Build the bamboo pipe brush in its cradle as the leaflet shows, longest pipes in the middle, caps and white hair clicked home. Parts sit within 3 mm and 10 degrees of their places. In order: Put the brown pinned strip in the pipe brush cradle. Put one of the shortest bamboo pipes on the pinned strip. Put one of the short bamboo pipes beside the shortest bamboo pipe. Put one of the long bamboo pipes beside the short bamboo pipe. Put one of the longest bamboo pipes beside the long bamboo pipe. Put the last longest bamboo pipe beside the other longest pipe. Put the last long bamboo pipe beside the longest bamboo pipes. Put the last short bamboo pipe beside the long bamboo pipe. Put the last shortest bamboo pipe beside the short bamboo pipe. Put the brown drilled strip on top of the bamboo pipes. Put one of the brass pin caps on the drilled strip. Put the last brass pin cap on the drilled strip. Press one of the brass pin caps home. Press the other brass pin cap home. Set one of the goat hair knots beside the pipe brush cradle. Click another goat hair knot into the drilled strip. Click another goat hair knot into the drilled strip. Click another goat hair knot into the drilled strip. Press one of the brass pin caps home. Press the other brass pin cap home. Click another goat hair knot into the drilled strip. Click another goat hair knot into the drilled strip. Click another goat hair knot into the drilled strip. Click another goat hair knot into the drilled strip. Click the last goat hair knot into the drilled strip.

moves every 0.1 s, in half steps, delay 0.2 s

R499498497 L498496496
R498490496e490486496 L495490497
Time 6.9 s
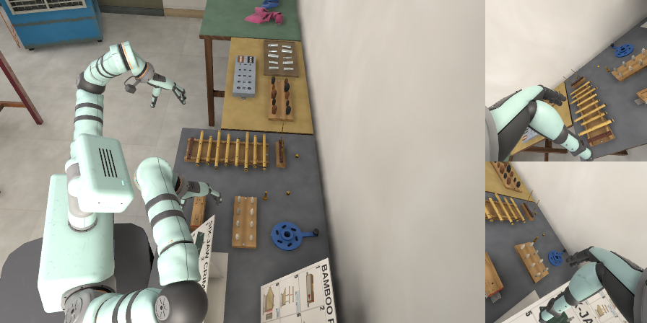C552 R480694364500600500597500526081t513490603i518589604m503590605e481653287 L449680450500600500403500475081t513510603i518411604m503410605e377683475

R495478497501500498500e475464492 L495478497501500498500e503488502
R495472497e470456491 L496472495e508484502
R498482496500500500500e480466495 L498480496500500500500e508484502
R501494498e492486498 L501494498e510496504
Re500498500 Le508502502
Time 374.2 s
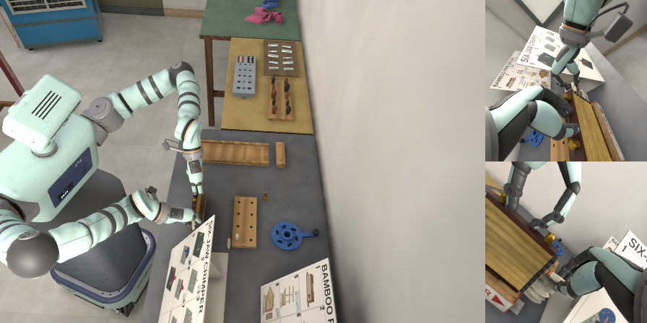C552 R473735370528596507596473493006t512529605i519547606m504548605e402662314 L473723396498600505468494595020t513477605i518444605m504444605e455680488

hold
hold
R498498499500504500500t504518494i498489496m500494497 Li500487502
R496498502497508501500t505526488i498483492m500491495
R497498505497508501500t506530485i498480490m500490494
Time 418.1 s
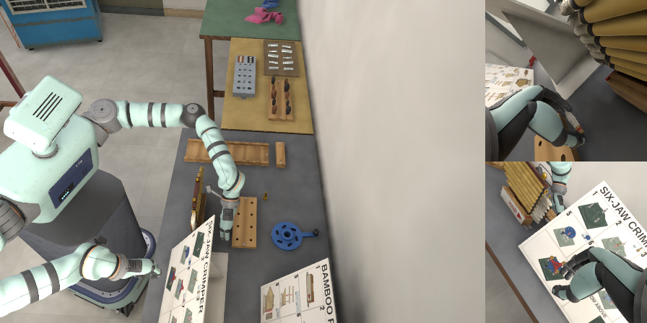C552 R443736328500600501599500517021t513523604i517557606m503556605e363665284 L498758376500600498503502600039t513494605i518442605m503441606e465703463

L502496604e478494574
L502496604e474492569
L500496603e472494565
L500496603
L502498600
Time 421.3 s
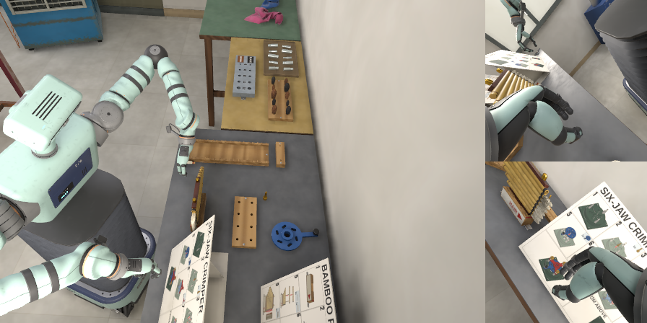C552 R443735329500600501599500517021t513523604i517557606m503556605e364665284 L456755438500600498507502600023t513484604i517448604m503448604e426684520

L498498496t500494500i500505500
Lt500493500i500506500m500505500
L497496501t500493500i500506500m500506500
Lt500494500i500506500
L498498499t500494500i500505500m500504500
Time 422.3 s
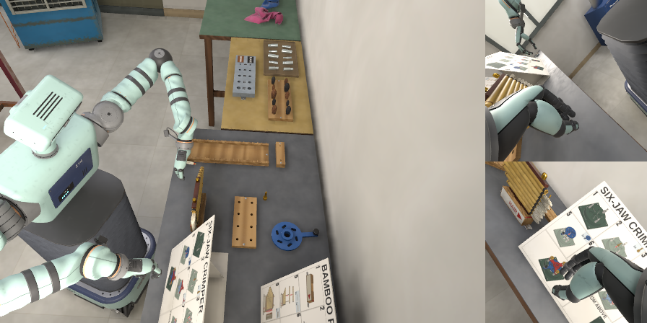C552 R443736329500600501599500517021t513523604i517557606m503556605e364665284 L454754433500600498508502600011t513474605i518450607m503449605e430687518

L513496567520510498500t500502500
L512506557522510499500
L511506544518508497500
L506502529513506498500
L501500514
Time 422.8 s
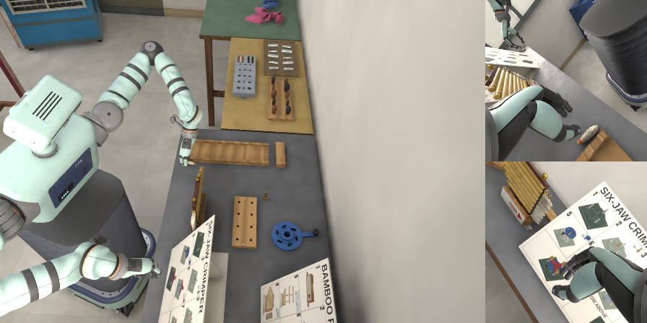C552 R443735329500600501599500517021t513523604i517557606m503556605e364665284 L458753449501599511514488598025t513480604i518442606m503442605e422681521

L498498503
hold
hold
L504514493
L509528489
L505530491
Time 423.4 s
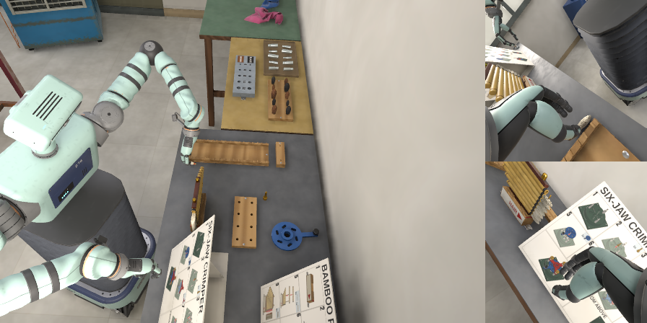C552 R443735329500600501599500517021t513523604i517557606m503556605e364665284 L459754452503599517517483597026t513480604i518442605m503442605e422681521

L499522497
L497514501
L498508499501500498500
L498504496
L497500493
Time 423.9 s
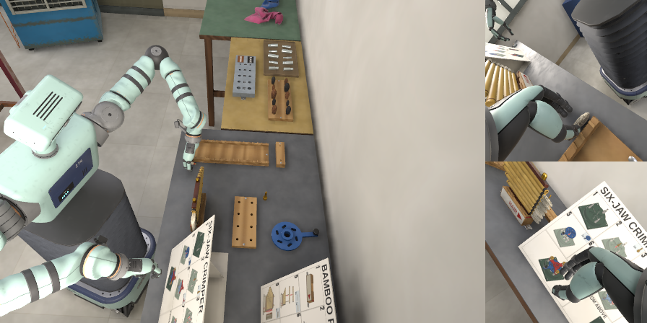C552 R443736329500600501599500517021t513523604i517557606m503556605e364665284 L460762451502599517517483597025t513479604i518442605m503442605e426685520

L497498493
L496498491i500499500
L496498491i500498500
L496498491
Lt500499500i500499500
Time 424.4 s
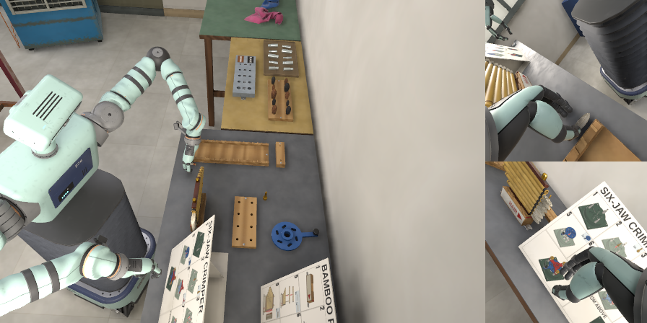C552 R443736329500600501599500517021t513523604i517557606m503556605e364665284 L460762449503598517517482597026t513481604i518442605m503442605e428686519

hold
Lt500498500
hold
Lt501497500
L499494502498494499500
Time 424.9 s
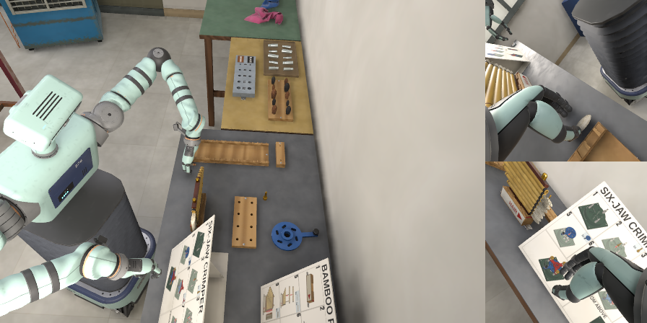C552 R443736329500600501599500517021t513523604i517557606m503556605e364665284 L460762448503598517517482597027t512481605i518441605m503442605e428686519

L501490503498488499500
L496492510496492500500
L492496516493498500500t501500500
L494500513493500500500t500501500
L496504507495500501500
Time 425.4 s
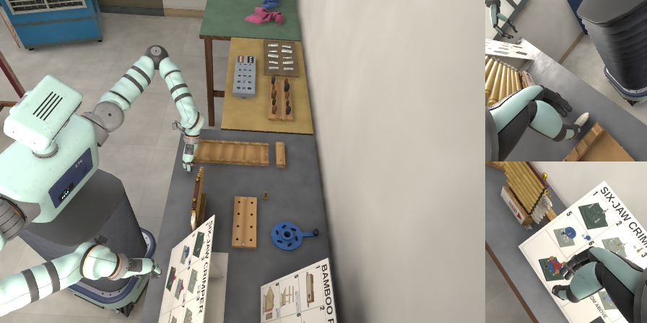C552 R443736329500600501599500517021t513523604i517557606m503556605e364665284 L460761449502599516512484598025t513479605i518441605m503442605e426685520

L496506502495500501500
L497504501493500500500
L497500498490500501500
L498502496490500501500
L499504495490500501500
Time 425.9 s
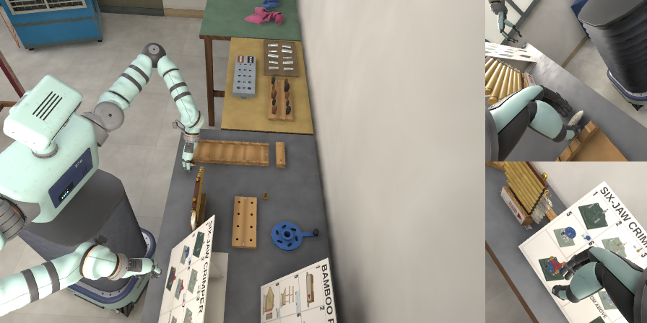C552 R443736329500600501599500517021t513523604i517557606m503556605e364665284 L459762451501600509512491599027t513480605i518441605m503442605e424683521

L498504492490500501500
L498506492492500502500t500496500
L498506492495500501500t500493499
Lt500491499
Lt500489499
